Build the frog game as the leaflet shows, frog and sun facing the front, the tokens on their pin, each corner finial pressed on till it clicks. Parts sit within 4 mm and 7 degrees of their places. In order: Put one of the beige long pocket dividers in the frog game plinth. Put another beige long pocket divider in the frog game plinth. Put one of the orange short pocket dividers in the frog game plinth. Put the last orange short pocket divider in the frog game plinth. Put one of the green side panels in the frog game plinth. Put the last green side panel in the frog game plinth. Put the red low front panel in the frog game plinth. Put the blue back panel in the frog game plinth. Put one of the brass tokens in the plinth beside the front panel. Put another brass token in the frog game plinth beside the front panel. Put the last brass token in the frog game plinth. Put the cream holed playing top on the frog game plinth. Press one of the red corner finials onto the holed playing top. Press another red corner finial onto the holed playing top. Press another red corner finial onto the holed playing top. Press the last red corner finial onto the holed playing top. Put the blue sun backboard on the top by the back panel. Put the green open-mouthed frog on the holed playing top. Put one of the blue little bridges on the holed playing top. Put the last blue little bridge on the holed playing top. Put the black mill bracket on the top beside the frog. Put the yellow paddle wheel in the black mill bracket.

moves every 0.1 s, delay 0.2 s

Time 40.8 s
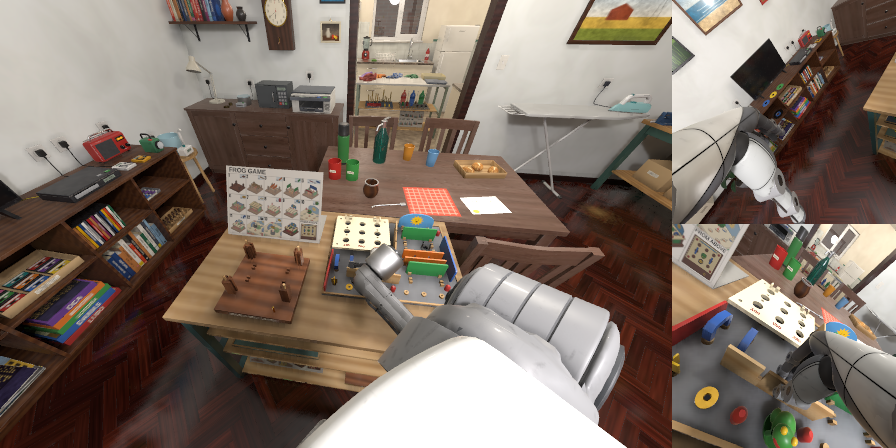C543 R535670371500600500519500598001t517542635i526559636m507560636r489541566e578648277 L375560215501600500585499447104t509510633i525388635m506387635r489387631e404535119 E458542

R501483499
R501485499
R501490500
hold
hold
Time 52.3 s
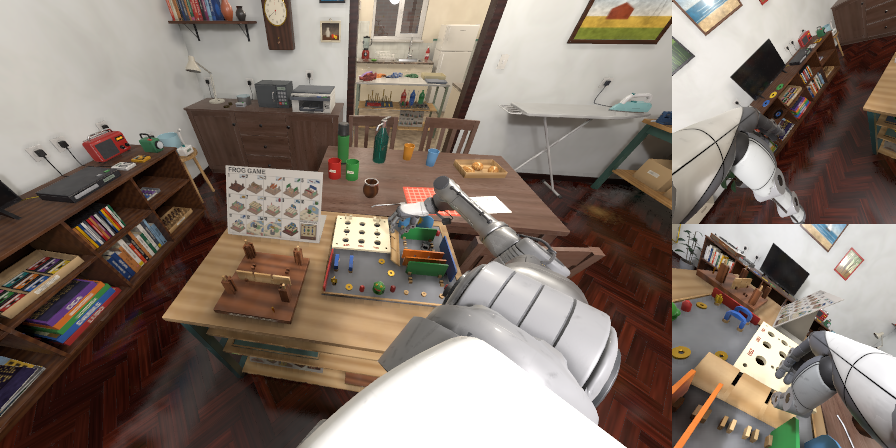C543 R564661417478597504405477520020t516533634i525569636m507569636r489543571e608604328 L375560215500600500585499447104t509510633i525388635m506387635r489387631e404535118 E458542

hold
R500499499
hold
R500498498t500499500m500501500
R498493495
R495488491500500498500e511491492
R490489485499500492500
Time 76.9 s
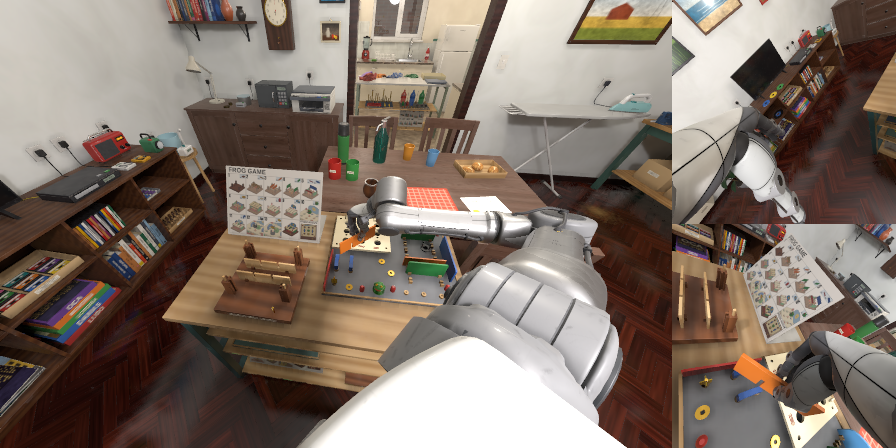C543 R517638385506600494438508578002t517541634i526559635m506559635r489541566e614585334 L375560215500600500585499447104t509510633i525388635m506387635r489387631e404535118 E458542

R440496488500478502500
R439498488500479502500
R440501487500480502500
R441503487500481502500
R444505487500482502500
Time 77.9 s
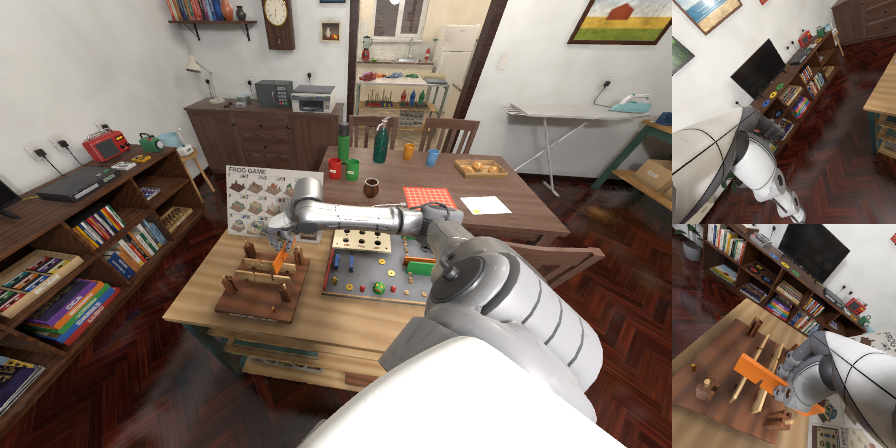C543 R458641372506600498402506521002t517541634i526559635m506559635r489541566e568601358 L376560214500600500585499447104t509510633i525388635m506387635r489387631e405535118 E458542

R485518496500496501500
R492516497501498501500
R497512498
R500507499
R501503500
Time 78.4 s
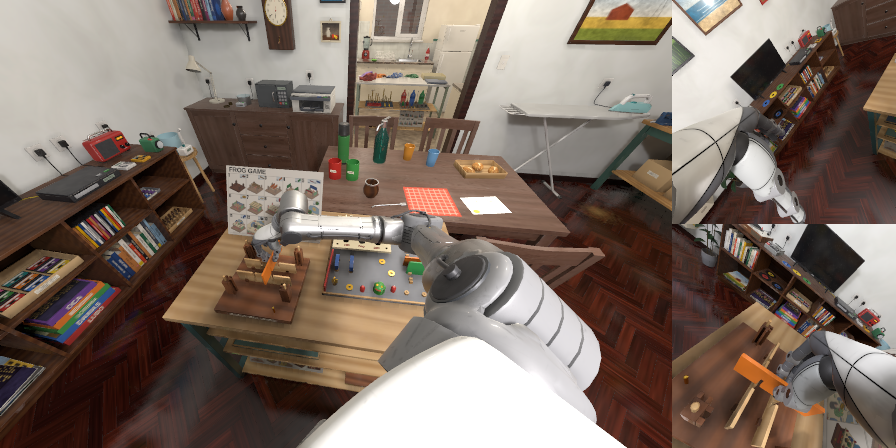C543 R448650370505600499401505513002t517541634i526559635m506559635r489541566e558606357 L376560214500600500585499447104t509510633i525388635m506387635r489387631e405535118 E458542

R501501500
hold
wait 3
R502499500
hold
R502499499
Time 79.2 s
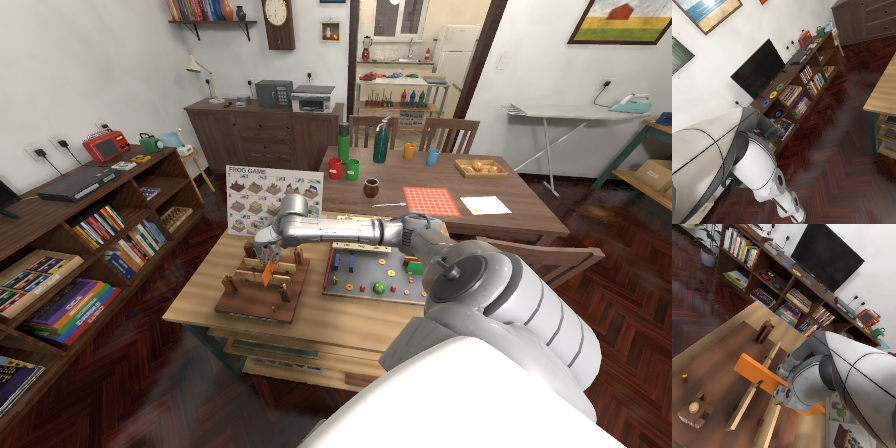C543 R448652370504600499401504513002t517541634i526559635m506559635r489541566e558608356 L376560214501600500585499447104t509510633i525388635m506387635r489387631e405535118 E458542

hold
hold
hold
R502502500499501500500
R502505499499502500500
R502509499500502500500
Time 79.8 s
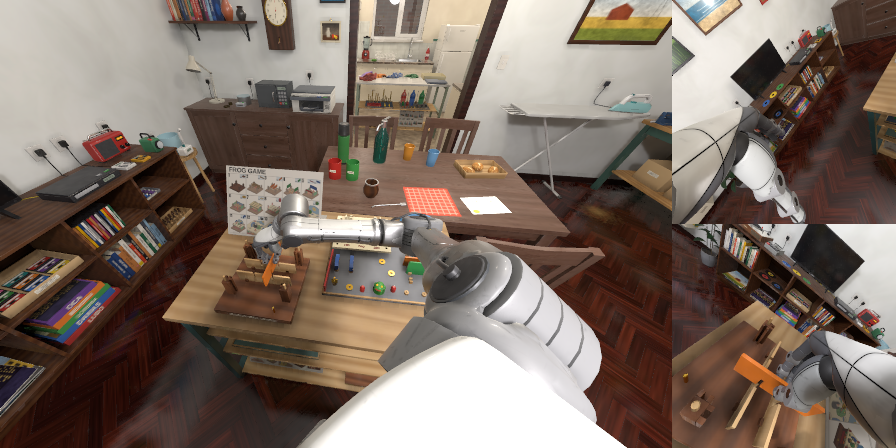C543 R448652370504600499401504513002t517541634i526559635m506559635r489541566e558608356 L376560214501600500585499447104t509510633i525388635m506387635r489387631e405535118 E458542

R502511499
R501511500
R501510500
R501509499
R501507499
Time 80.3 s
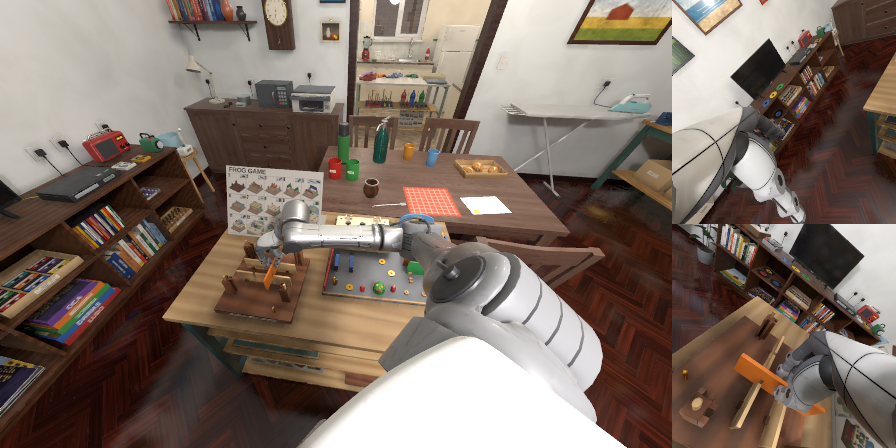C543 R448657370504600498401505515002t517541634i526559635m506559635r489541566e558610354 L376560214500600500585499447104t509510633i525388635m506387635r489387631e405535118 E458542

R501505500
R501503500
R501502500
R501502500
hold
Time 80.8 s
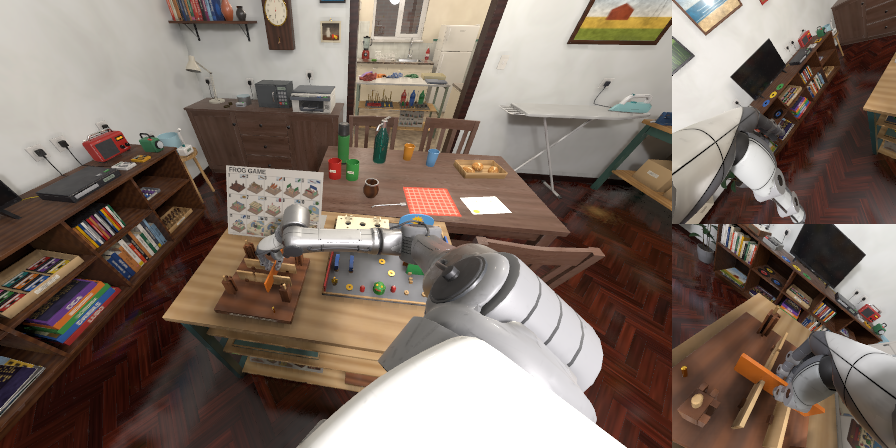C543 R448661369504600498401504515002t517541634i526559635m506559635r489541566e558612353 L376560214500600500585499447104t509510633i525388635m506387635r489387631e405535118 E458542

hold
hold
R501500500500499500500
R501502500500497500500
R500504500500497500500
R500505500500497500500
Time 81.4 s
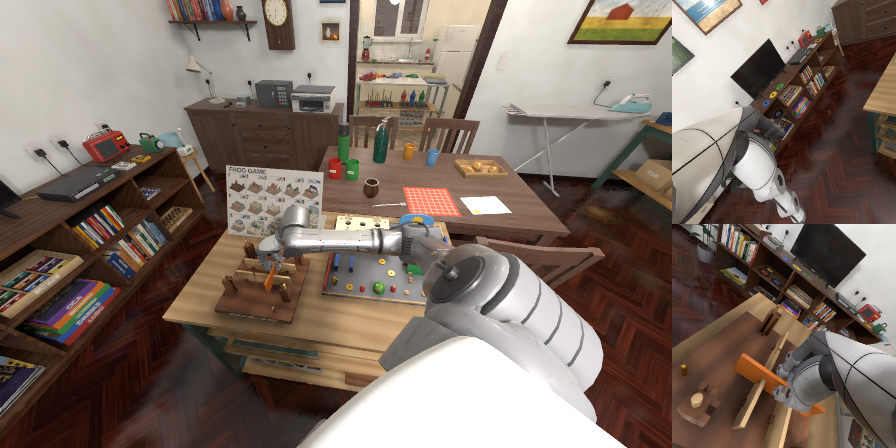C543 R448662370504600498401505514002t517541634i526559635m506559635r489541566e558612353 L376560214500600500585499447104t509510633i525388635m506387635r489387631e405535118 E458542

R500505499
R501505499
R502505499
R502504500500501500500
R501503500
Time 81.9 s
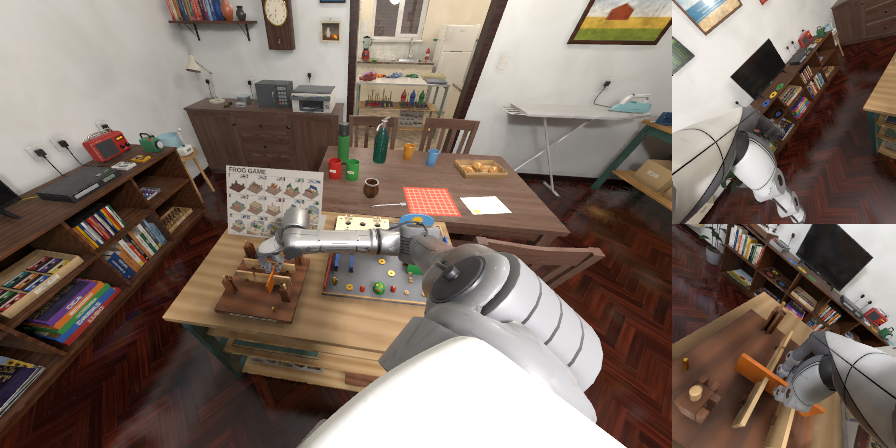C543 R448665370505600498401505510002t517541634i526559635m506559635r489541566e557613353 L376560214500600500585499447104t509510633i525388635m506387635r489387631e405535118 E458542

R501502499
hold
hold
hold
Rt501506499i499496499m500497499r500499501
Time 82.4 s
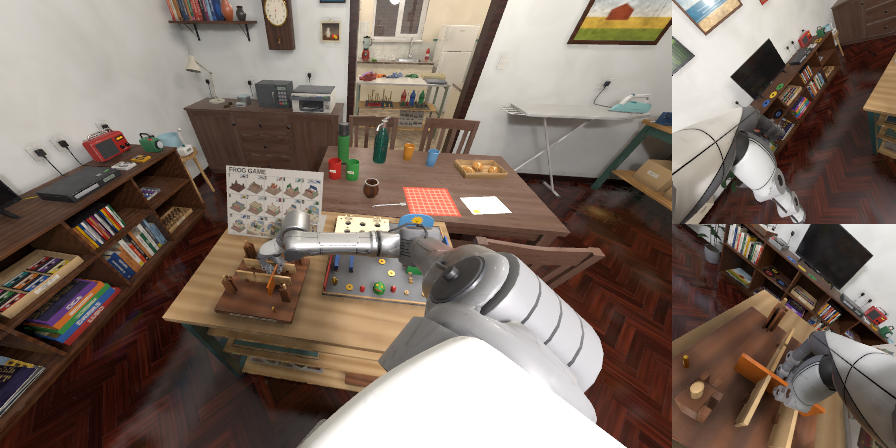C543 R448666370505600498401505511002t517541634i526559635m506559635r489541566e557613352 L376560214500600500585499447104t509510633i525388635m506387635r489387631e405535118 E458542

Rt500499500i500499500m500499500r500500499
Ri500501500m500501500r500501500
Rr500501500
Rt500500499i500501500m500501500
Rt500499500i500502500m500502500
Rt499495500i500506500m500505500
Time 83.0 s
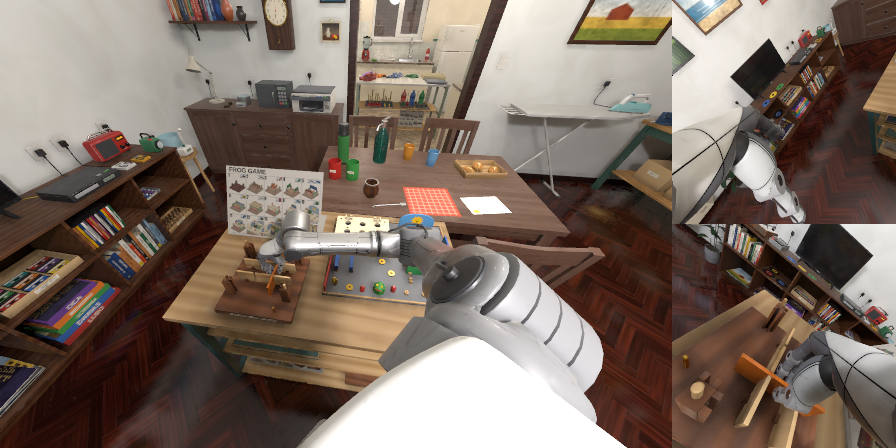C543 R448666369505600498401505511005t517539634i526560636m506560635r489542566e557613352 L376560214501600500585499447104t509510633i525388635m506387635r489387631e405535118 E458542

Rt499493500i500508499m500507500r500500502
Rt499495500m500506500r500501504
Ri500503500
hold
Rr500501501
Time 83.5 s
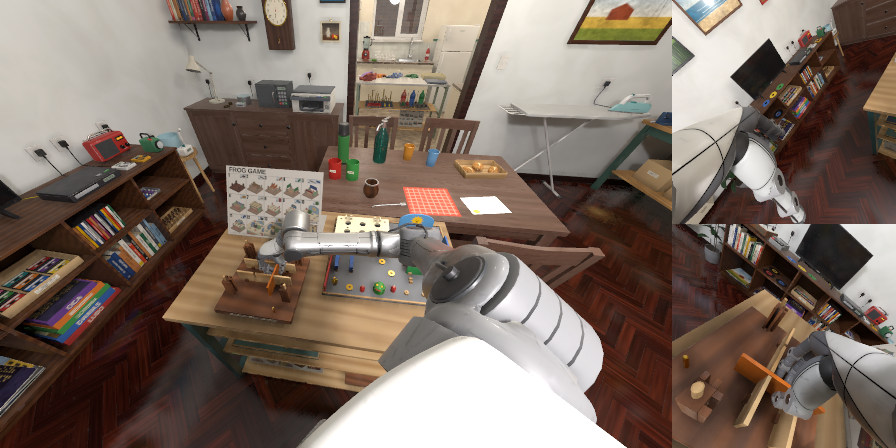C543 R448666369505600498401505511019t516533634i526568635m506568635r489542569e557613352 L376560214500600500585499447104t509510633i525388635m506387635r489387631e405535118 E458542

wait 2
R502489500500501500500t500502500i500497500m500498500
R505477501500502500500i500499500m500499500
R514467503500505500500t500506499i499497499m500497499r500500499
R525463505500509499500t500500501i500499500m500499500r500500501
R538464508499513498500t499500500i500499500
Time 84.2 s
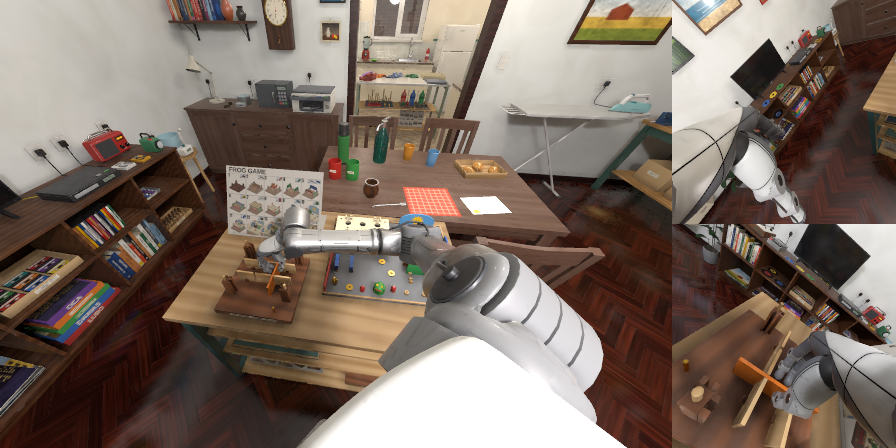C543 R449662370505600498401505513017t516534634i526567635m506567635r489544571e558612353 L376560214501600500585499447104t509510633i525388635m506387635r489387631e405535118 E458542

R548469510499515498500t500505498i500497499m500498499r500500499
R555476511499517498500t500501500i500499500m500501500r501500500
R559483511499518498500t500505499i500498500m500498500r500500499
R561489511499519497500t500508498i499497499m500497499r500500497
R561493510498521497500t499497501i500501501m500501501r500500501e544482482
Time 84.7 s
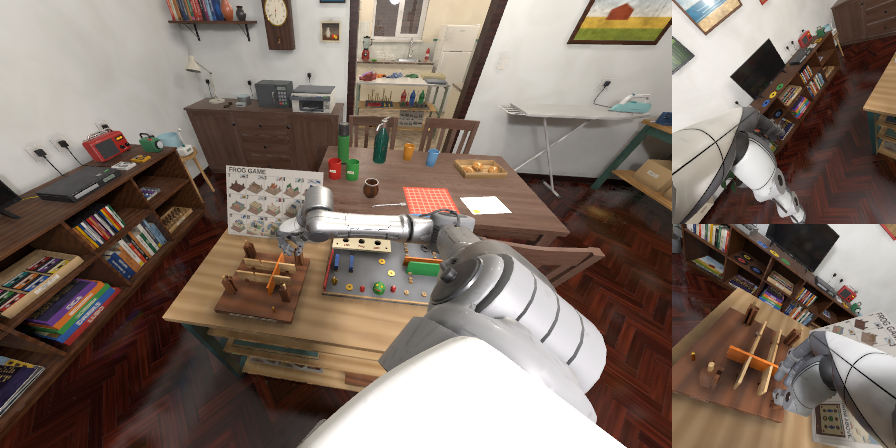C543 R470644374506600497407507536010t517538633i525564635m506565634r489544571e577602353 L376560214501600500585499447104t509510633i525388635m506387635r489387631e405535118 E458542

R561496510498522497500m500502501e543483479
R561498509498521497500i501503501r500500502e541481477
R562501508498522497500
R563503508498522497500
R562505507498522497500
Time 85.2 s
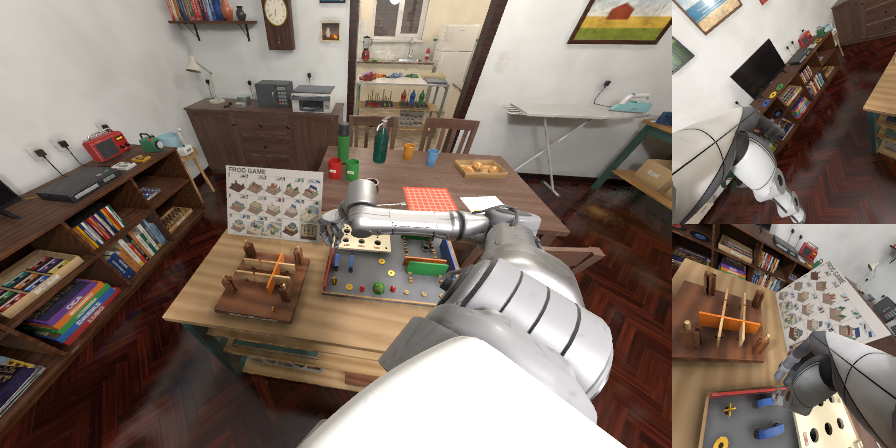C543 R502641380507599491428511568013t516536634i525565636m506566635r489543571e602592343 L376560214501600500585499447104t509510633i525388635m506387635r489387631e404535118 E458542

R563506506498522497500
R563508505498522498500
R562510504498522498500
R562512504498521498500
R562513503498520498500
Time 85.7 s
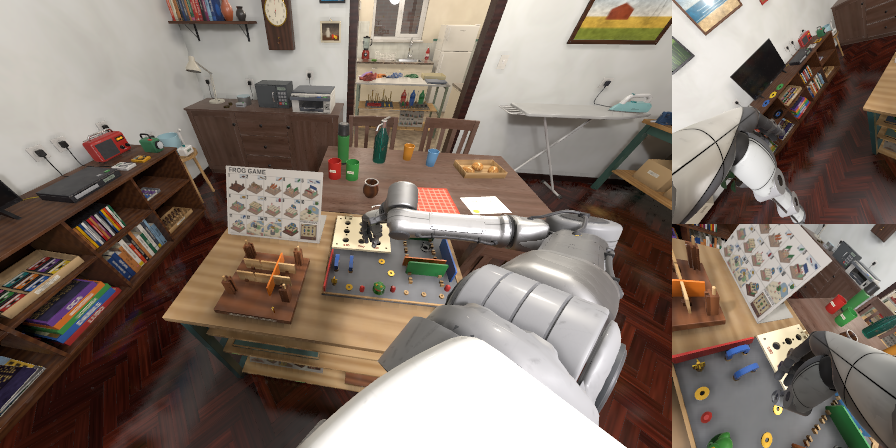C543 R535643384505599484461516591014t516535634i526566636m506566635r489544571e621583326 L375560215501600500585499447104t509510633i525388635m506387635r489387631e404535118 E458542

R562515502498518498500
R560517501498517498500
R554518500498515499500
R547519500499512499500
R538518499499508499500
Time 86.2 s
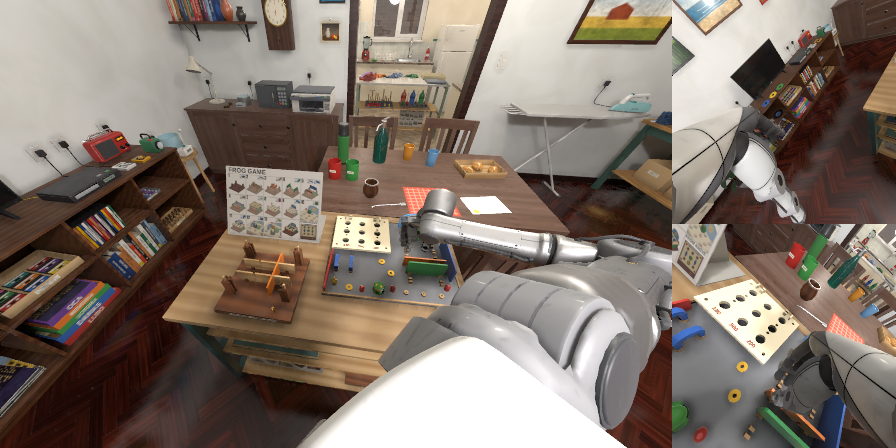C543 R567651386500598479496521598014t516535634i526566636m506566635r489544571e630584309 L375560215501600500585499447104t509510633i525388635m506387635r489387631e404535118 E458542

R528517499500506499500
R517514499500503499500
R508511499
R503506499
hold
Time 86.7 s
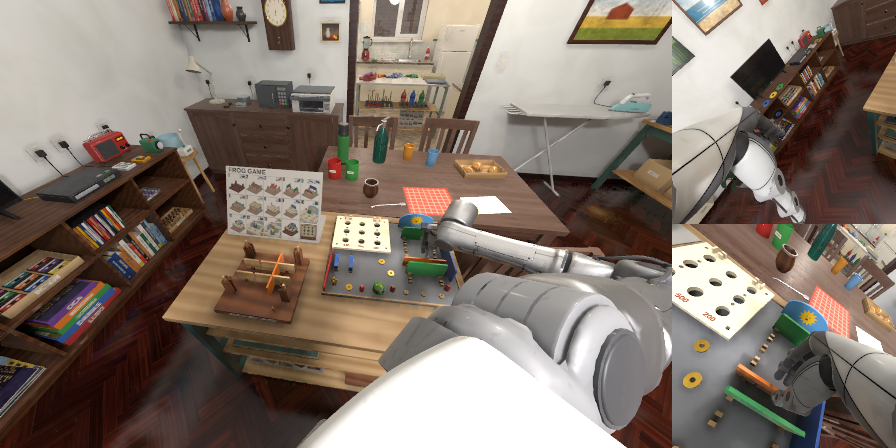C543 R585660387497597477510523597014t516535634i526566636m506566635r489544571e632587301 L375560215500600500585499447104t509510633i525388635m506387635r489387631e404535118 E458542

hold
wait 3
R499499499
hold
hold
hold
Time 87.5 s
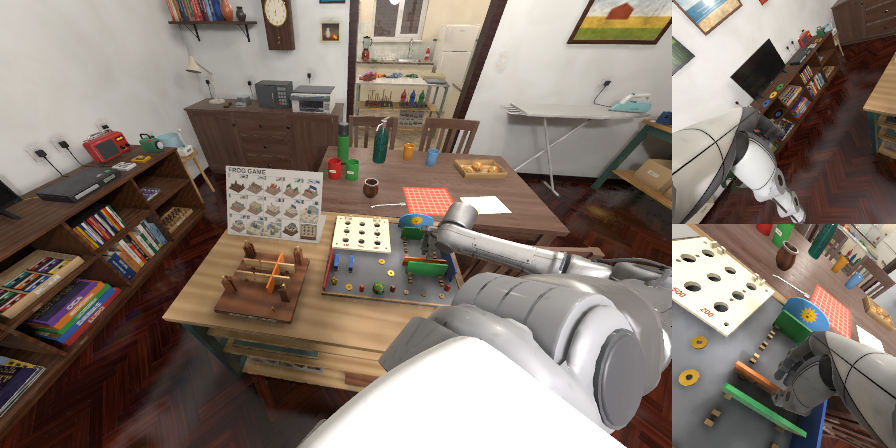C543 R585662386497597477510523597014t516535634i526566636m506566635r489544571e632588300 L375560215500600500585499447104t509510633i525388635m506387635r489387631e404535118 E458542

R500505500
R500510500
R500512500
R500511499501500500500
R500510499
R500509499
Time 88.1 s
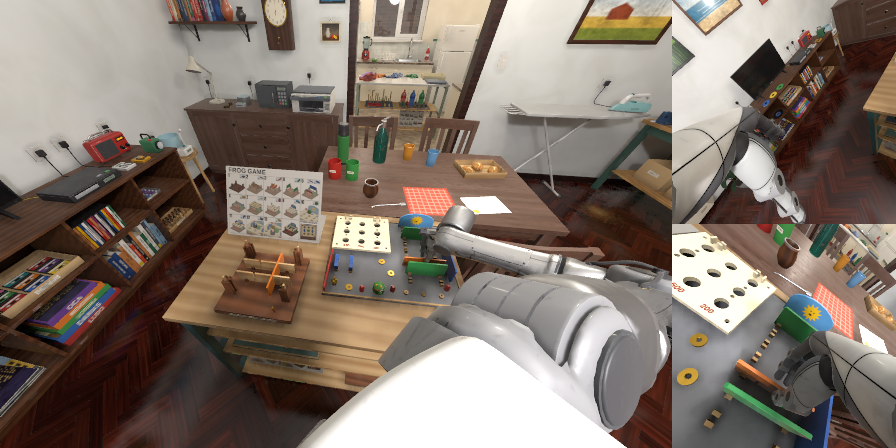C543 R585665387498597477510523597014t516535634i526566636m506566635r489544571e631590300 L375560215500600500585499447104t509510633i525388635m506387635r489387631e404535118 E458542

R500507499
R500504500
hold
hold
hold
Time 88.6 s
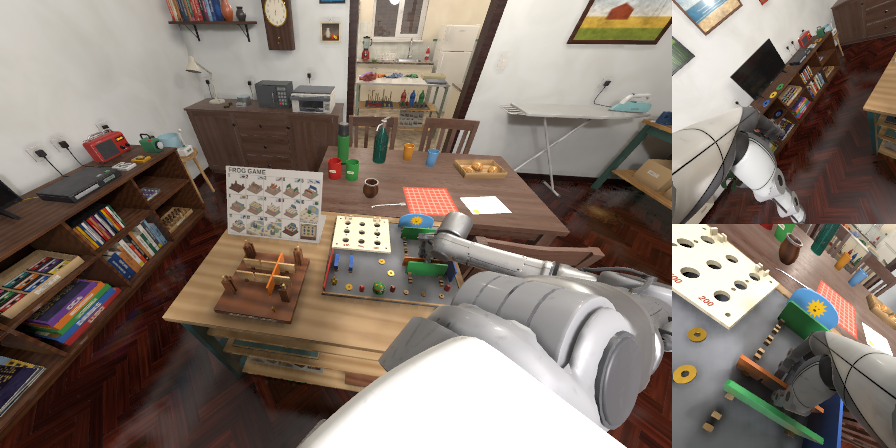C543 R585670387497598478510522597014t516535634i526566636m506566635r489544571e630594300 L375560215500600500585499447104t509510633i525388635m506387635r489387631e404535118 E458542

Rt501504500i500496500m500497500
Rt501505500i500495500m500495500
R501500499t501505500i500494500
Rt501504500i500494500m500495500
Rt500501500m500495500
R500499499t500500499i499500499m500498500
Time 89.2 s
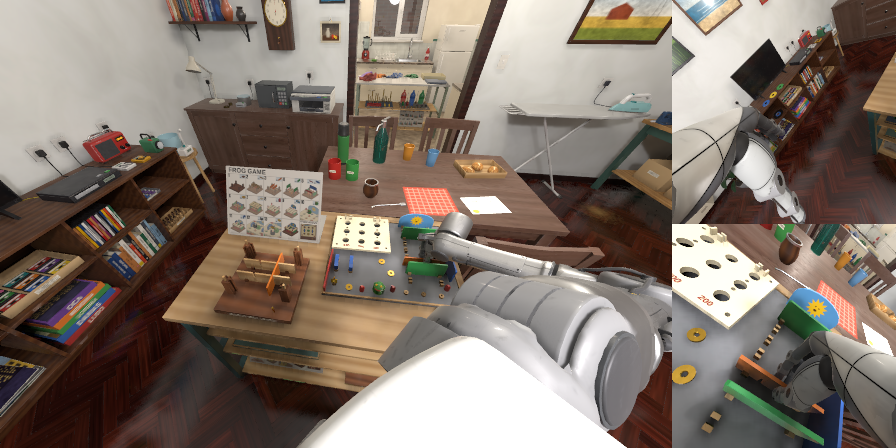C543 R585670387497598478510522597005t517540635i526561636m506561635r489544571e630594300 L375560215500600500585499447104t509510633i525388635m506387635r489387631e404535118 E458542

Rt501507498i499496499m500499499
Rt502514496i499494498m500497498r500500497
Rt502517495i498492497m500495497
Rt501515495i498491496m500494496r500500497
Rt501514495r500500497
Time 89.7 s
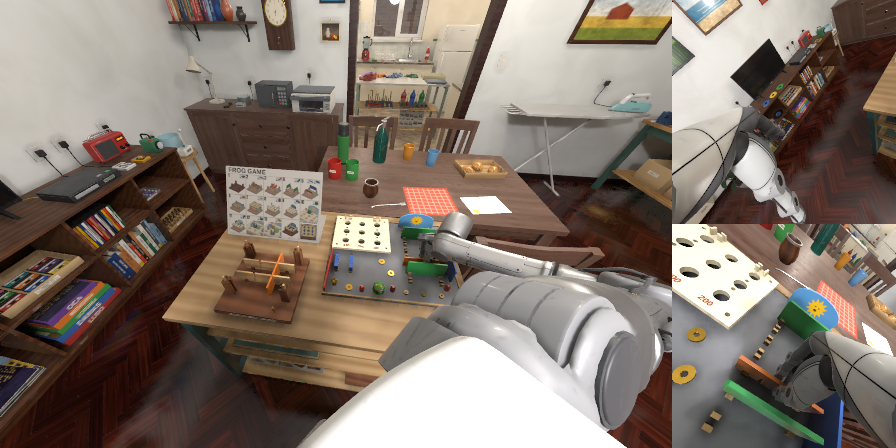C543 R585670387497598478510522597003t517541634i526559636m507560636r489544570e630594300 L375560215500600500585499447104t509510633i525388635m506387635r489387631e404535118 E458542

Rt501513495r500500497
Rt501513495r500500497
Rt501513496r500501497
Rt501513496m499494498r500501497
Ri498493498r499498501
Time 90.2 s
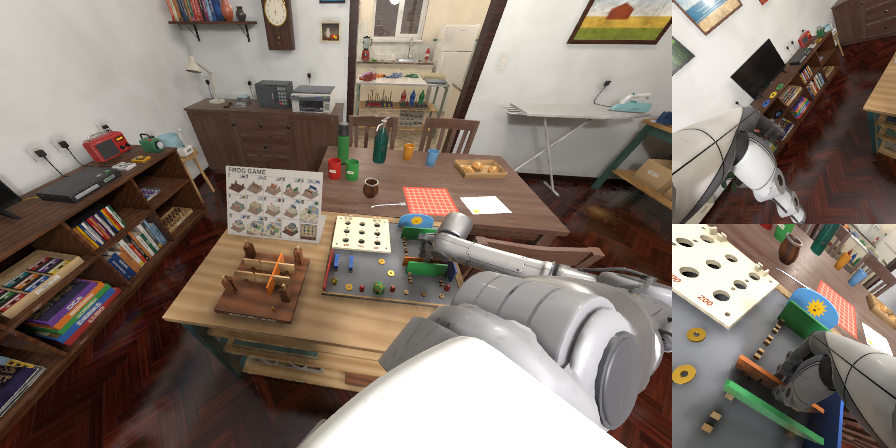C543 R585670387497598478510522597002t517541634i527559636m507559634r489544565e630594299 L375560215500600500585499447104t509510633i525388635m506387635r489387631e404535118 E458542

Rr499499501
Rr499499502
Rr500499501
hold
Rr500499501
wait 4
R500496499
R500492499
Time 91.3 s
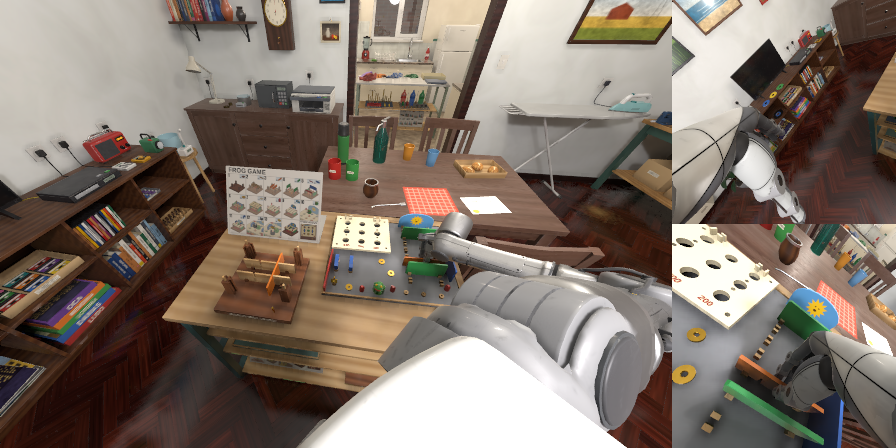C543 R585670387497598478510522597002t517541634i526559636m507560635r488542566e630594300 L375560215500600500585499447104t509510633i525388635m506387635r489387631e404535118 E458542

R500486499
R500482499
R500485499
R500490500e503490503
hold
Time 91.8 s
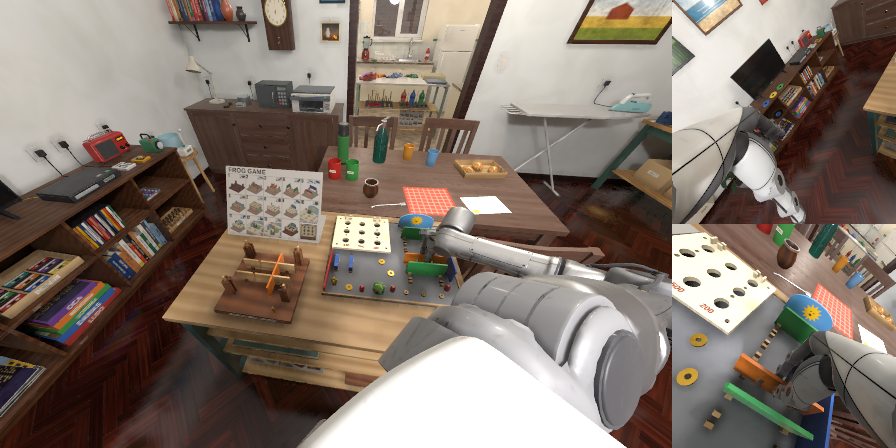C543 R585664387497598478510522597002t517542634i526560636m507560635r488542566e631591300 L375560215500600500585499447104t509510633i525388635m506387635r489387631e404535118 E458542

hold
hold
R497489499500499500500
R492479499500498500500
R480473499500495500500
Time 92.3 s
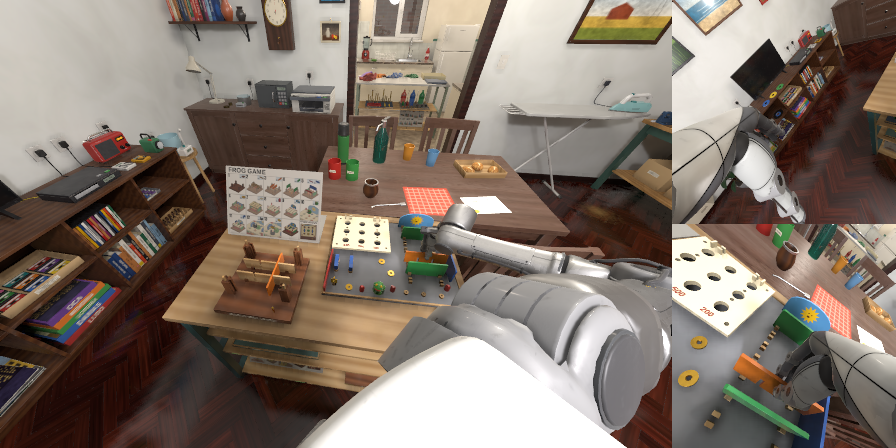C543 R585662387497598478510522597002t517542634i526560636m507560635r488542566e632588300 L375560215500600500585499447104t509510633i525388635m506387635r489387631e404535118 E458542

R467471499501492500500
R455472500501489500500
R447476500501487500500
R442480499501485500500
R441483498501483501500
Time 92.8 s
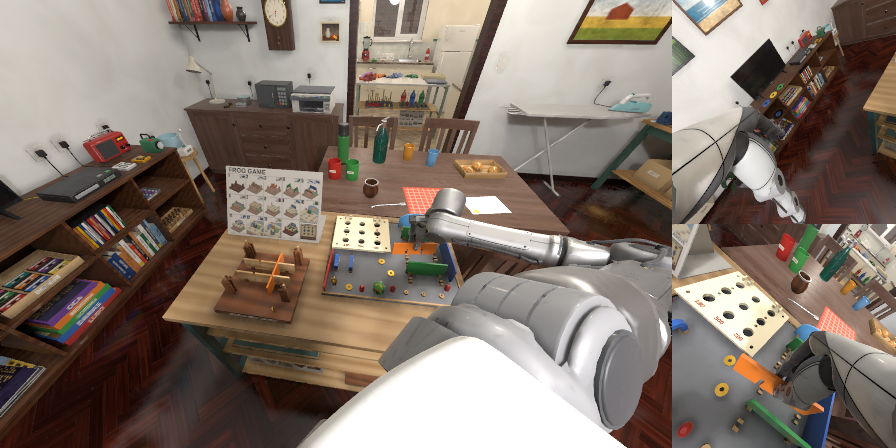C543 R568648387501598480496520598002t517542634i526560636m507560635r488542566e632582307 L375560215500600500585500447104t509510633i525388635m506387635r489387631e404535119 E458542

R440486497502482502500
R440488497502482502500
R440489497502481501500
R441491496502481502500
R441493495502480502500
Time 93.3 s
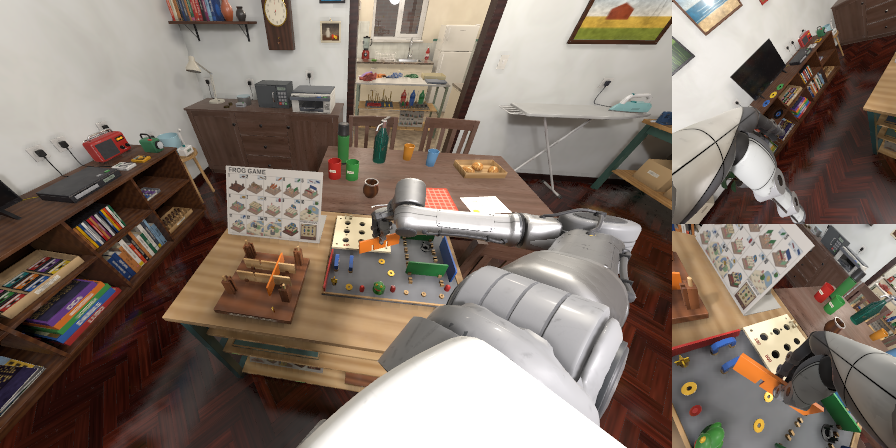C543 R536641385507598484465517592002t517542634i526560636m507560635r488542566e622580326 L375560215500600500585500447104t509510633i525388635m506387635r489387631e404535118 E458542

R440494495501480502500
R439495494501480503500
R439496494501480503500
R440498494502480503500
R440499493502480503500
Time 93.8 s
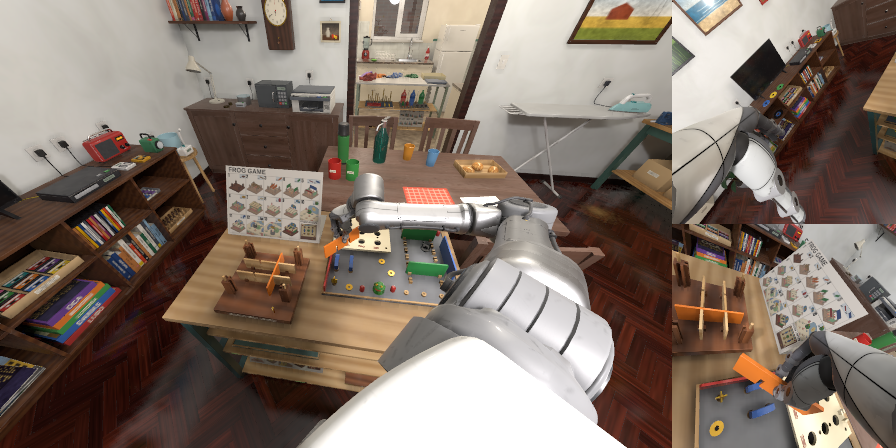C543 R504638382510599490433514573002t517542634i526560636m507560635r488542566e604586344 L376560215500600500585500447104t509510633i525388635m506387635r489387631e404535118 E458542

R439500492501480503500
R439501491501481504500
R440503491501482504500
R441505491500483503500
R444507492500485503500
